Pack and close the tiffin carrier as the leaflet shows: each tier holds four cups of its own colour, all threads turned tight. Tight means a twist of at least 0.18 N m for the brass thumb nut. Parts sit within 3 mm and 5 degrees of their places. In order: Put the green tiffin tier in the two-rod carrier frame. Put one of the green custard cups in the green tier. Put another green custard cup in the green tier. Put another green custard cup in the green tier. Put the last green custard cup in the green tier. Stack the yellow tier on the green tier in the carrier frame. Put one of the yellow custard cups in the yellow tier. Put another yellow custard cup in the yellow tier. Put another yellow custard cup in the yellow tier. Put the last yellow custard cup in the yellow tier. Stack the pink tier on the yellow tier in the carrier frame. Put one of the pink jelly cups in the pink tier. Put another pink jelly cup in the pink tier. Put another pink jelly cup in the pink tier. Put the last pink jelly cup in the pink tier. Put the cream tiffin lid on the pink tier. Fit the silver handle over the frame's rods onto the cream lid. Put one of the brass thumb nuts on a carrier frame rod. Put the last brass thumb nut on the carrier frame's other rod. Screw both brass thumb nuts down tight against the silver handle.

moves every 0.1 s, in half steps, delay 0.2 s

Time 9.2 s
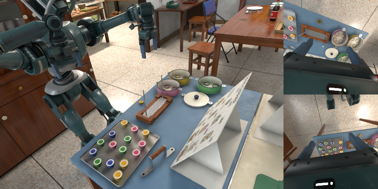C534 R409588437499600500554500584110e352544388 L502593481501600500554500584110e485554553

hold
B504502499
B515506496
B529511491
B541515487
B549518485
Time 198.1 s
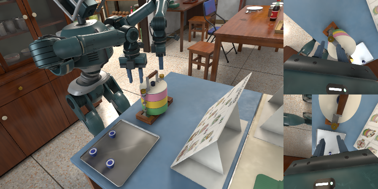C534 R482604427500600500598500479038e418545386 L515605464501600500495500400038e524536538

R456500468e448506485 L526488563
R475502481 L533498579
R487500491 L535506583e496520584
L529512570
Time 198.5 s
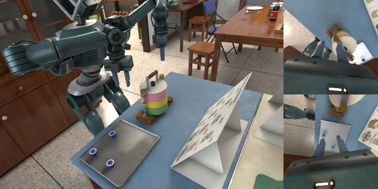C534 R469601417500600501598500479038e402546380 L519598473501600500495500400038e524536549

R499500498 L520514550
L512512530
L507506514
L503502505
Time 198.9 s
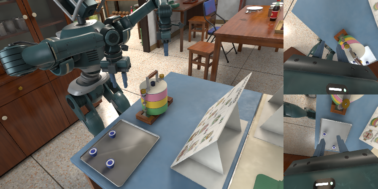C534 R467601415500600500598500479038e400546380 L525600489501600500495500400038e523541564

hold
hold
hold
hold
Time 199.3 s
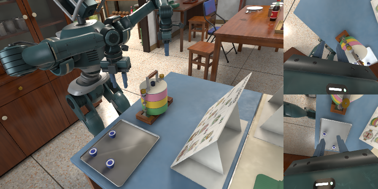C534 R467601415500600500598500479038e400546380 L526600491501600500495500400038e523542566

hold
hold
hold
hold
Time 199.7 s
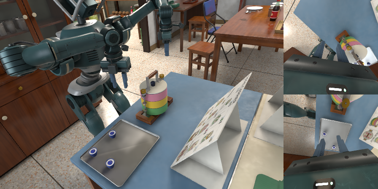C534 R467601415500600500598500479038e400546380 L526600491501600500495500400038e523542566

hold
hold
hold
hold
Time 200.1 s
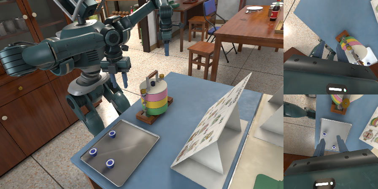C534 R467601415500600500598500479038e400546380 L526600490501600500495500400038e523542566

done
